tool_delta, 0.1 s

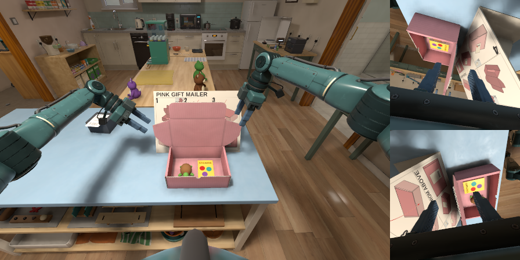R 178 344 507, -24 97 0, 1 0 -100, 69. L -200 380 503, 71 70 0, -2 2 100, 53. Base. Head 0 39. Camera 583, 0 63 78, 100 0 0

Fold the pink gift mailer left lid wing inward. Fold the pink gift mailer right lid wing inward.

R500501523500500500467 L500501524500500500483 B500500500
